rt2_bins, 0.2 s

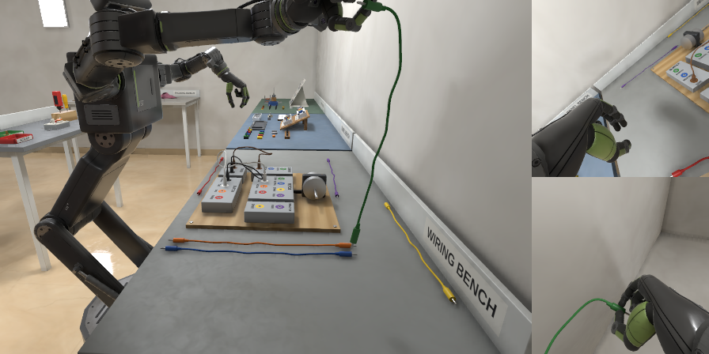R 691 -603 480, 56 -69 -46, 29 -36 89, 0, tips 18 35 106, 19 56 108, 7 45 63, -10 43 56, -22 42 51. L 362 318 238, 1 0 -100, -100 1 -1, 22, tips 15 -28 125, 24 -65 126, 6 -65 125, -10 -40 66, -21 -39 59. Base. Camera 579 -1104 407, -6 94 -33, 100 7 0

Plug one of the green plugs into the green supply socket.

0 125 143 149 128 129 135 255 128 128 128 128 128 128 128 128 128 128 128 128 128 128 128 128 128 128 128 128 128 196 128 128 128 128 128 128 128 128 128 128 128 128 128 128 128 128 128 128
